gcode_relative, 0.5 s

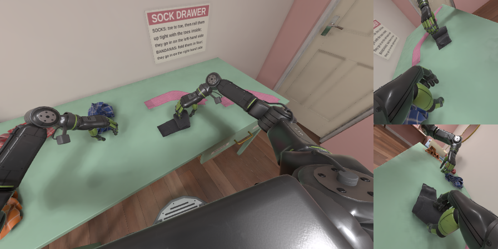R 523 -156 224, 0 20 -98, 3 98 20, 43, tips 15 18 124, 21 76 126, 4 76 125, -12 76 122, -28 78 109. L 507 224 232, 1 0 -100, -39 92 0, 38, tips 15 -20 124, 21 -73 125, 4 -73 126, -12 -73 122, -28 -76 109. Base. Head -18 52. Camera 95 -23 723, 58 -19 -79, -31 -95 0

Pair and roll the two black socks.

T1 G91 G1 X0.4 Y0.5 Z-13.4 A0.0 B0.0 C0.0 S43.9
T1 M100 (index) -1.0 0.2 0.0
T1 M100 (middle) 1.0 1.2 0.0
T2 G91 G1 X0.0 Y0.0 Z0.0 A0.0 B0.0 C0.0 S38.3
